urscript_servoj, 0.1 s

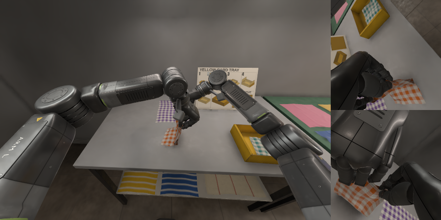R joints 80 27 -57 70 111 -80 -55, 544 -52 1004, -2 27 -96, -8 96 27, 0, tips 16 41 125, 21 53 126, 2 48 124, -12 47 121, -28 49 109. L joints 101 14 -83 92 89 -75 -11, 457 -59 1003, 19 27 -94, -8 96 26, 0, tips 14 -39 125, 21 -51 126, 4 -50 127, -12 -47 122, -27 -49 110. Torso joints 255. Base. Head 2 34. Camera 120 2 1356, 78 3 -62, 4 -100 0
servoj([1.3991, 0.4644, -0.9907, 1.2217, 1.9453, -1.3936, -0.9632]) # right
rq_move(255) # right
set_thumb([0.016, 0.041, 0.125]) # right
set_index([0.021, 0.053, 0.126]) # right
set_middle([0.002, 0.048, 0.124]) # right
set_ring([-0.012, 0.047, 0.121]) # right
set_little([-0.028, 0.049, 0.109]) # right
servoj([1.7643, 0.2368, -1.4504, 1.6135, 1.5606, -1.3075, -0.1849]) # left
rq_move(255) # left
set_thumb([0.014, -0.039, 0.125]) # left
set_index([0.021, -0.051, 0.126]) # left
set_middle([0.004, -0.050, 0.127]) # left
set_ring([-0.012, -0.047, 0.122]) # left
set_little([-0.027, -0.049, 0.110]) # left
set_torso([0.255])
set_base([0.000, 0.000, 0.0000])
set_head([0.0364, 0.5944])

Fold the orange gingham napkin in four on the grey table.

servoj([1.3974, 0.4748, -0.9926, 1.2355, 1.9363, -1.3865, -0.9577]) # right
set_thumb([0.020, 0.079, 0.104]) # right
set_index([0.019, 0.027, 0.114]) # right
set_middle([0.005, 0.040, 0.120]) # right
servoj([1.7612, 0.2315, -1.4531, 1.6104, 1.5562, -1.3043, -0.1830]) # left
set_thumb([0.020, -0.078, 0.103]) # left
set_index([0.019, -0.031, 0.116]) # left
set_middle([0.005, -0.036, 0.119]) # left
set_ring([-0.012, -0.048, 0.121]) # left
set_base([0.000, 0.000, 0.0002])
set_head([0.0335, 0.5944])
